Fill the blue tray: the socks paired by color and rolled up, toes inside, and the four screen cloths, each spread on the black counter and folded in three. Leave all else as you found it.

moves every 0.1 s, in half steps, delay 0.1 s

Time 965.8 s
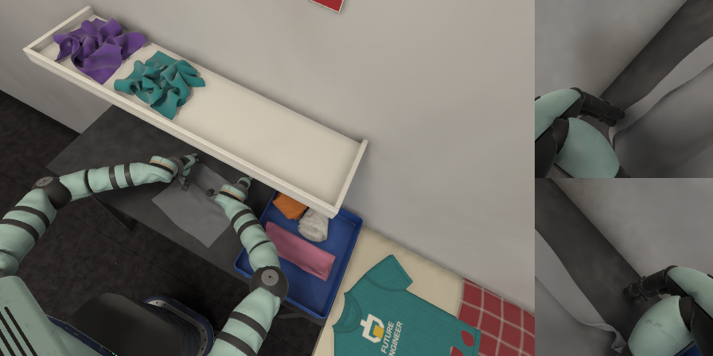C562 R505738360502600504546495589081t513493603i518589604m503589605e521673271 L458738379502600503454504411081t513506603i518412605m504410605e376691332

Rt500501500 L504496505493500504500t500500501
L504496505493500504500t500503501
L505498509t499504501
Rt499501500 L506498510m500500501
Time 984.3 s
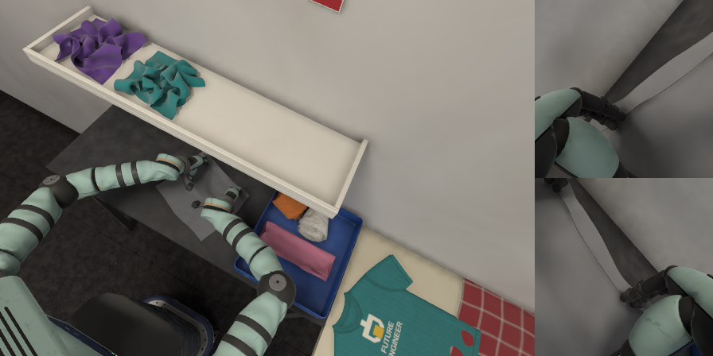C562 R495738350502600503546496589078t512493604i517582607m503585605e525673268 L464738378502600503444504417078t513506605i518415605m504415605e380689332

R505502509t501492497 L496502493t500505498i500499500m500499500
R505502509t501490495i500509495m500507497 L495502491t500510496i500494497m500494498e497498503
R505502509t501496498i500503498m500502499e492498506 L494502492t500506497i500497498m500497499
R505502509t501492495i500507496m500507496 L495504494t500511493i500491495m500491496
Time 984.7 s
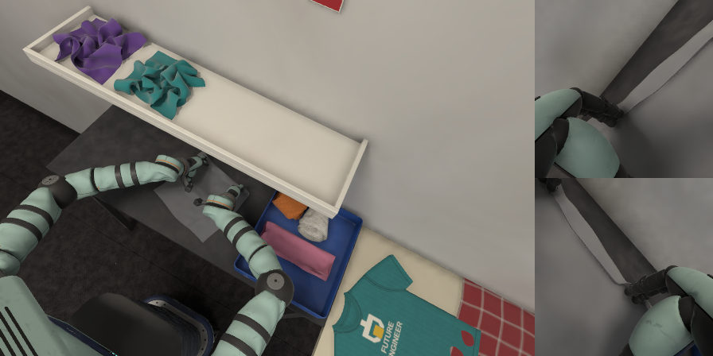C562 R497739352502600503546497589081t513483601i517591604m503592604e524673269 L464739377502600503444504417081t513514602i518410604m503411605e379689332

R504502507t500499499i500502499m500502499 L495504494t500504497i500497498m500498499
R505506506502500499500t500495496i501511493m500508495 L496506493t500508494i500488493m500493496
R506506508t500496496i501511492 L496506493t500503498i500496497m500501501
R505508506t498490491i501517485m500511492 L496508495t500504495i500491492m500496497
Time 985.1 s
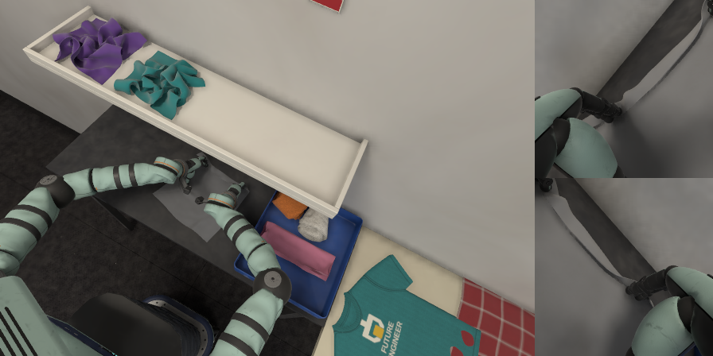C562 R498740354502600504546495589081t513476596i517594602m503597601e522673270 L463740376502600503444504417081t513522597i518405602m503404601e378690332

R505508506t499495496i501509489m500505497 L496508495t500505495i501489490m500496497
R504506505498500501500t499494495i500510490m500509494 L495510494t500511491i501484484m500489492
R503504503t500493493i500506496m500507494 L496510495498500501500t501514488i501481479m500486489
Rt500494493i499504499m500508494 Lt500512488i500489489m500485488
